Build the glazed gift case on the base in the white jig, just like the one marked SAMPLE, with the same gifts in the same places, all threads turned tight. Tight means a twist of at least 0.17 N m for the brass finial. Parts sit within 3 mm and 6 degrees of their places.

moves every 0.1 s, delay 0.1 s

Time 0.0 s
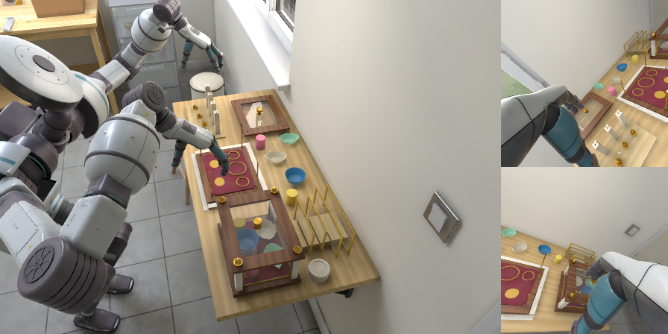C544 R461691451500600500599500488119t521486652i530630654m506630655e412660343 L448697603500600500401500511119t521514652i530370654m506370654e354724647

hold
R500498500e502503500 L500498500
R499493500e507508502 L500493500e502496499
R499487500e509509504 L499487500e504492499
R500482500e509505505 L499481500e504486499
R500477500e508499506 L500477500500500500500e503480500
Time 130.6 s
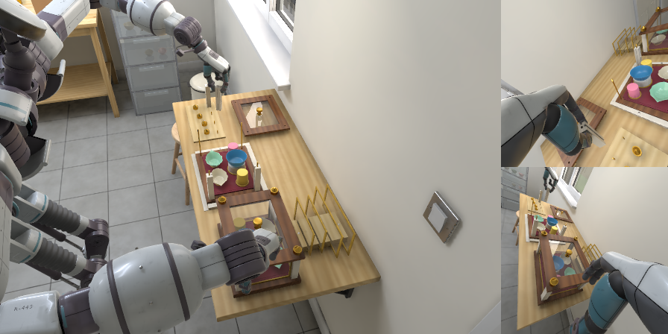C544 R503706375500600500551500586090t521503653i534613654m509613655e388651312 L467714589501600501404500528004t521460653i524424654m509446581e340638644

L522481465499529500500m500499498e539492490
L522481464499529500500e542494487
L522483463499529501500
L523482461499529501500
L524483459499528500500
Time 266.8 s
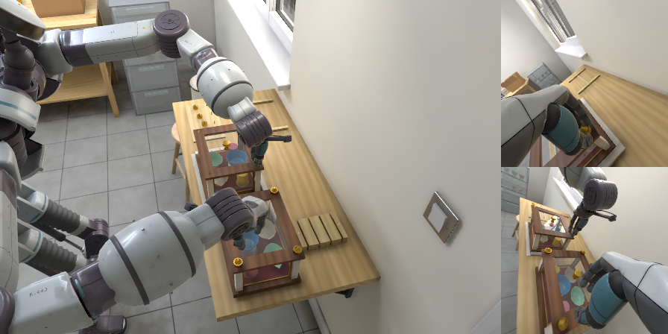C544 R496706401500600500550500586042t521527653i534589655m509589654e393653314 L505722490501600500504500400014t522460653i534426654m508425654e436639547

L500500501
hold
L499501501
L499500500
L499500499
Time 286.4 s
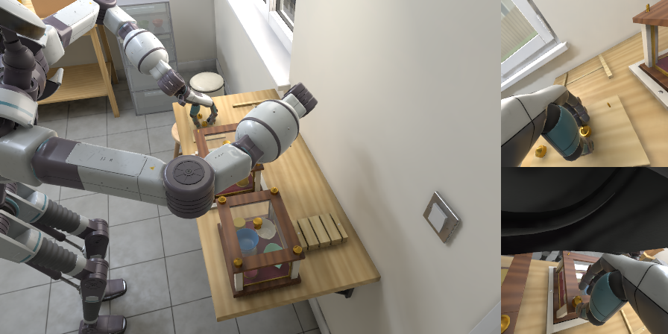C544 R505715491500600501405500532027t521535653i534582654m509582654e462663402 L449759591501600500414501450035t521470653i533414654m509414654e344654644

Lt500498500i500501500m500501500
Lt500494500i500504500m500504500
hold
Li500505500m500504500
Lt500497500i500505500m500504500
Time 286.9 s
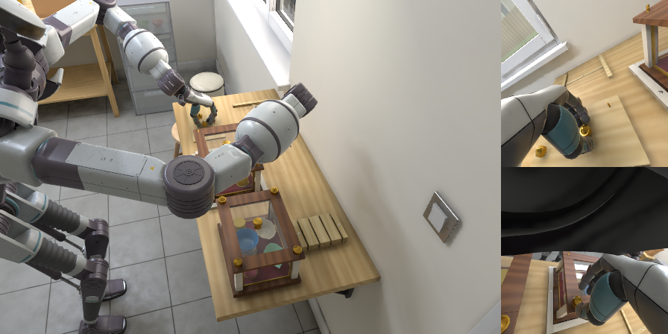C544 R505715491500600501405500532027t521535653i534582654m509582654e462663402 L449759591501600500414501450028t521466653i533417655m509417654e344654644

Lt500497500i500505500m500504500
Lt500496500i500505500m500504500
Lt500496500i500505500m500504500
Lt500501500i501500500m500504500
Lt500499500i500501500m500499500
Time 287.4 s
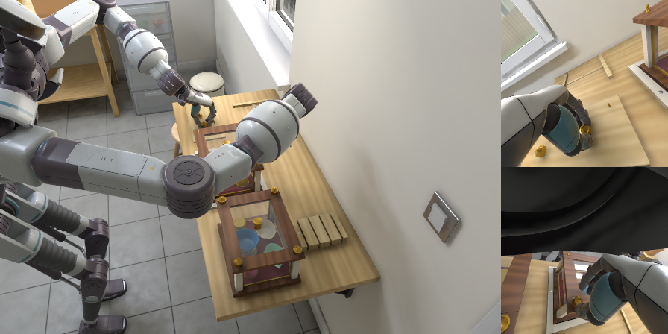C544 R505715491500600501405500532027t521535653i534582654m509582654e462663402 L449758591501600500414501450019t521462653i533423655m509423654e344654644

Lt501495498i500502499m500500499
Lt501490498i499505499m500502499
R500501500 L500498499t501492498i499504499
R500505500 L501489498500499500500
R501511500 L504479496500496500500i499505499
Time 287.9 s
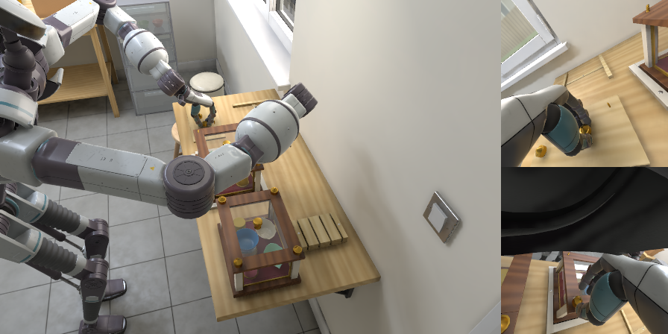C544 R505715491500600501405500532027t521535653i534582654m509582654e462664402 L449758591501600500414501450017t521460653i534424655m509423654e344654644

R501513500 L513470488500490500500m499503499e521488495
R500513499 L522467478500483500500t501493498i499505498e542486489
R501513499 L529465472501478501500t501492498m500504498e558486482
R501513499 L531466469501475501500t501491498i499505498m500504498e565487476
R500508500 L532467468501473501500e567487471
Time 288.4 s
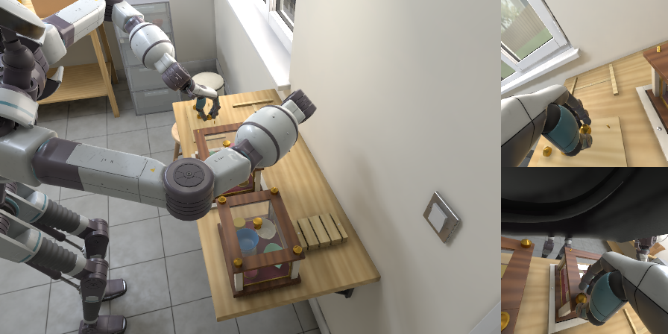C544 R505721491500600501405500532027t521535653i534582654m509582654e462666402 L456743582501600500428501431016t521461653i533424655m509423654e358649640

R500502500 L532467467501472501500e566489466
L532468467501472501500e563490463
L533469466501472501500e560491459
L533472465501472501500e557492456
L535472464501473501500e555476449
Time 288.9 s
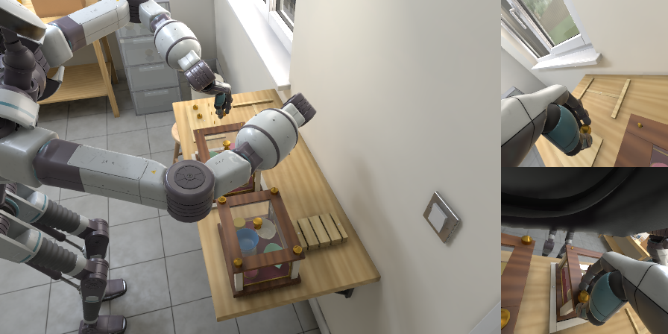C544 R505724491500600501405500532027t521535653i534582654m509582654e462668403 L473726565501600499470500404016t521461653i533424654m509424654e391644623

L534481464500476501500e551466444
L534483466501479500500e544461442
L524499476501485500500e531481457
L512511487500491500500e517500477
L504512497e507506492
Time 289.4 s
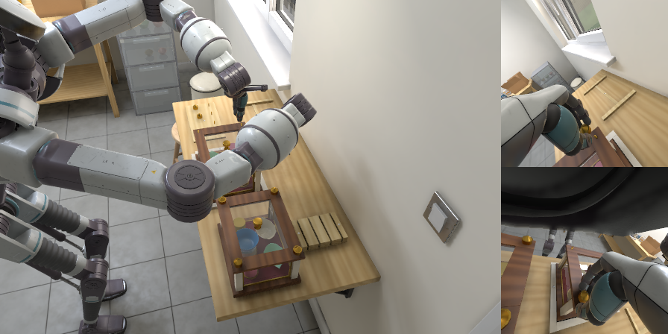C544 R505723491500600501405500532027t521535653i534582654m509582654e462667403 L489717547501600500511500401016t521461653i533424654m509424654e414630596

Le502502498
L499501501
hold
hold
hold
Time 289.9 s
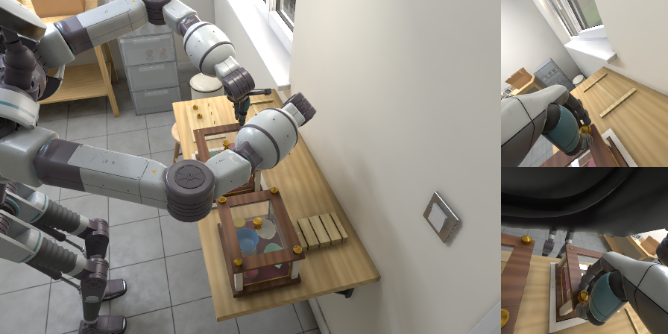C544 R505723491500600501405500532027t521535653i534582654m509582654e462668403 L490720547501600500514499401016t521461653i533424654m509424654e416632594

hold
hold
hold
L500500500
hold
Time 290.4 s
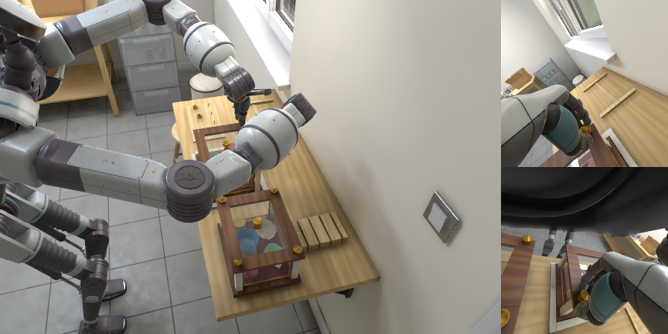C544 R505723491500600501405500532027t521535653i534582654m509582654e462668402 L490720546501600500514499401016t521461653i533424654m509424654e416632594

L501501499
L501503499500499500500
L500504499
L500503500
L500503500
L500503500
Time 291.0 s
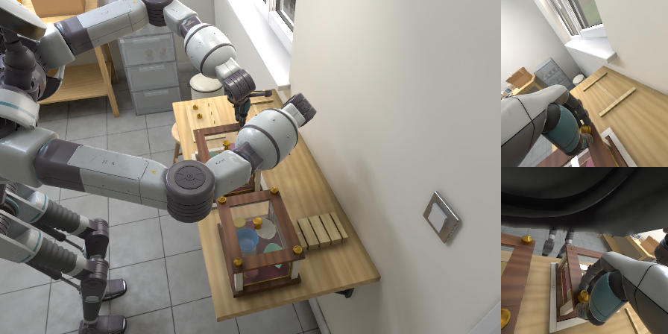C544 R505723491500600501405500532027t521535653i534582654m509582654e462668402 L490722546501600500515499401016t521460653i533424654m509424654e417633594

L500502500
hold
hold
hold
Rt500503500i500497500m500497500 L500502500501500500500t501488496i499506498m500504498
R500500500500501500500t500504500i500496500m500496500 L500503500501501500500t501487496i499507498m500505498
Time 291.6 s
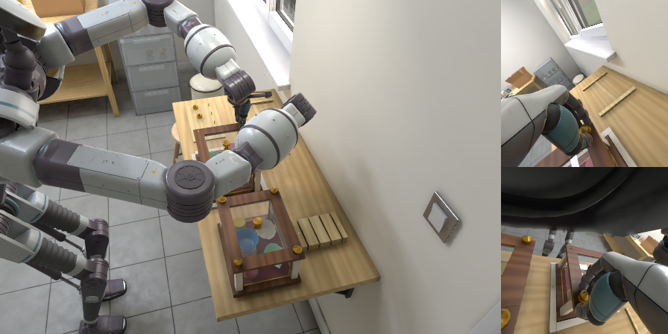C544 R505723491500600501405500532026t521535653i534582654m509582654e462668402 L490723546501600500515500401016t521460653i533424654m509424654e417633594

R500500500500502500500i500496500m500496500 L500503500
R500500499500503500500t500504500i500496500m500495500 L500501500500502500500
R500500500500504500500i500501500m500496500 L500501500500504500500
R500500500500505500500t500503500i500501500m500501500 L501501500500506500500
R500500500500512500500t500502499i500498499m500499499e497499488 L501501500500512500500
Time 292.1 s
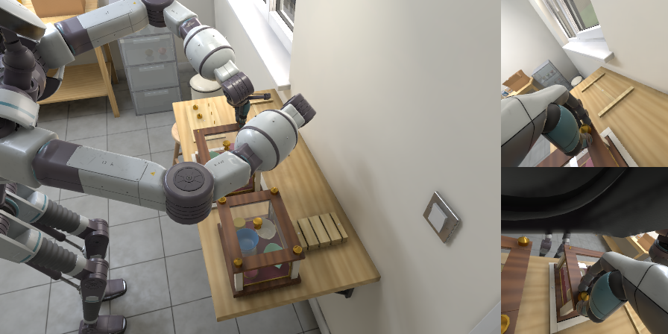C544 R505723491500600501407500537018t521539653i534578655m509577655e462668401 L490724546501600501510501401016t521460653i534424654m509424654e417634594

R500500500500521500500t501507498i499495499m500496498 L500500500500521500500
R500500499501532500500t502511497i499493499m500493498e491502465 L500500500500534500500e483488520
R500501499501542500500t502513496i499493498 L500501500499544500500
R500500499501547500500e484500450 L499500500499549499500e469489534
R500501500501547500500 L499500500499550499500
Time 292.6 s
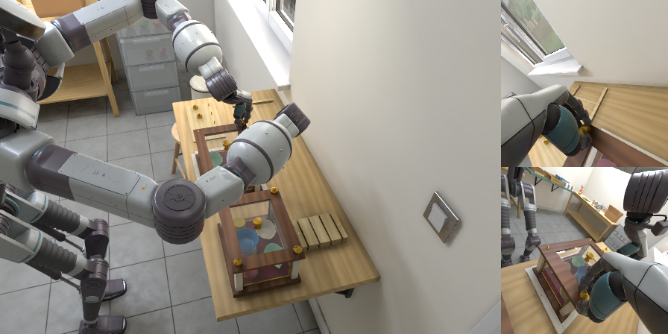C544 R505723491500600499440501580015t521540653i534577654m509576654e458668388 L491724546500600501455501411015t520460653i533425654m509423654e410629601

R499500499502544499500m499495498e483491457 L499500500499547499500e464495535
R499500500502542499500e484483462 L500500500499545499500
R500500500502539499500 L500500500499541499500
R500500500502535500500e490484478 L500500500498537500500e472502523
R500500500501532500500 L500500500498535500500
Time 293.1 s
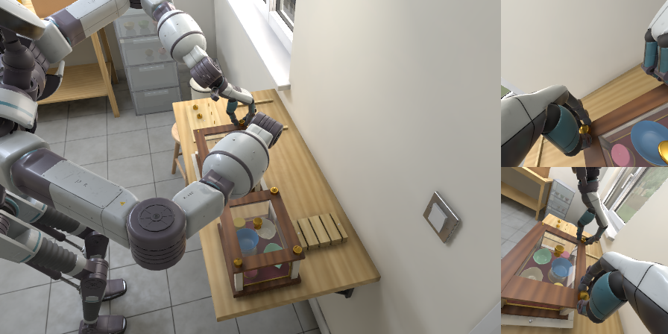C544 R505723491500600499514501599015t521540652i534577654m509575654e450662368 L490724547501600502404502473015t520460653i533425654m509423654e393627618

R500500500501530499500e496484491 L500500500498533499500e481497514
R500500501501528499500e498485495 L500500500499530500500e488488505
R500500500501527499500 L500500500499528500500e493483500
R500500500500526499500 L500500500499527500500
R500500500500524500500 L500500500499525500500
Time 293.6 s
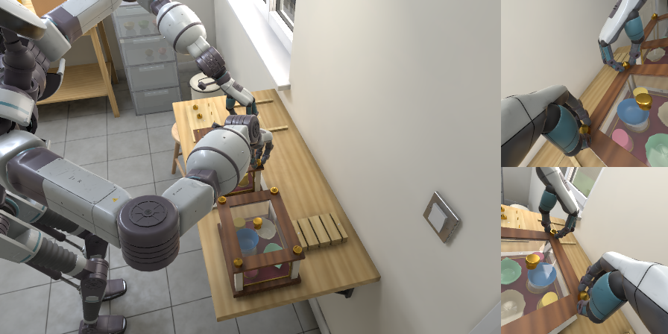C544 R505724491499600500563500578015t521540652i534576654m508574654e448655363 L490724547501600501405501530015t520460652i533425654m509423654e385623623

R501500501500522500500e503499507 L501500500499522500500t504487497m499506498e496513505
R501500501499521499500 L501500499499522500500e495531512
R501500501499521499500 L500500499499523500500e495543513
R501500501500523500500 L500500499499525500500e496553512
R501500501500526500500 L501500499500528501500e501554506
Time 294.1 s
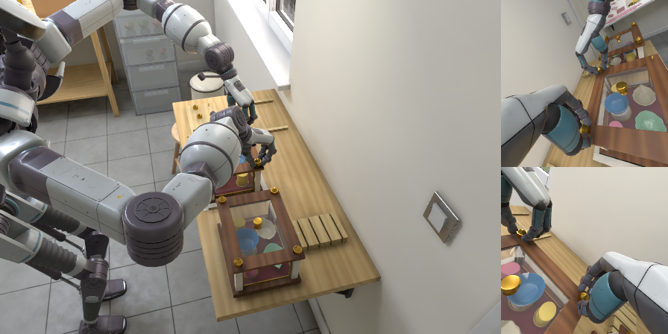C544 R505724491500600501589500546015t521540653i534576654m508574654e450656366 L490723547502600499426502568015t521460653i533426654m508424654e383632626

R501500501499528500500 L500501500500530501500
R501500501499531500500e513500528 L500501500500533500500
R501500501499536500500 L501500499500539500500
R501500501498540500500 L501501499500543501500e532519477
R502500501498544500500e516506546 L501501499500547501500
